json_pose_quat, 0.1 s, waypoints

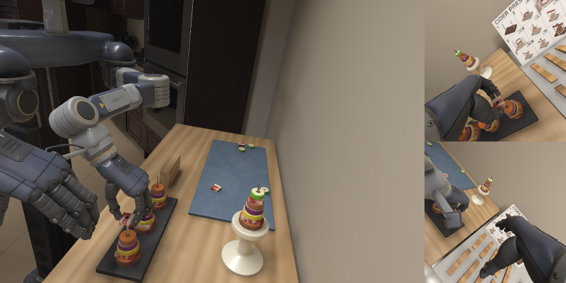R 443 -433 273, -1 1 -100, 88 48 0, 96, tips 15 -12 123, 21 106 124, 4 106 125, -13 107 122, -28 104 102. L 447 -255 138, 0 0 -100, -99 -17 0, 24, tips 16 -26 125, 24 -65 126, 6 -65 125, -10 -43 56, -22 -42 51. Base. Camera 717 -625 542, -24 88 -42, 94 32 12
{"right": {"position": [0.443, -0.433, 0.273], "rotation": [0.004, -0.510, -0.860, -0.001], "gripper": 0.096, "thumb": [0.015, -0.012, 0.123], "index": [0.021, 0.106, 0.124], "middle": [0.004, 0.106, 0.125], "ring": [-0.013, 0.107, 0.122], "little": [-0.028, 0.104, 0.102]}, "left": {"position": [0.447, -0.255, 0.138], "rotation": [0.000, -0.765, 0.644, -0.001], "gripper": 0.024, "thumb": [0.016, -0.026, 0.125], "index": [0.024, -0.065, 0.126], "middle": [0.006, -0.065, 0.125], "ring": [-0.010, -0.043, 0.056], "little": [-0.022, -0.042, 0.051]}, "base": [0.000, 0.000, 0.000]}

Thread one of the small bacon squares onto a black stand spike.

{"right": {"position": [0.443, -0.434, 0.273]}, "left": {"position": [0.447, -0.255, 0.122], "rotation": [-0.005, -0.765, 0.644, -0.002], "gripper": 0.009, "thumb": [0.017, -0.035, 0.123], "index": [0.024, -0.061, 0.125], "middle": [0.006, -0.061, 0.124], "ring": [-0.011, -0.042, 0.056], "little": [-0.021, -0.042, 0.051]}}
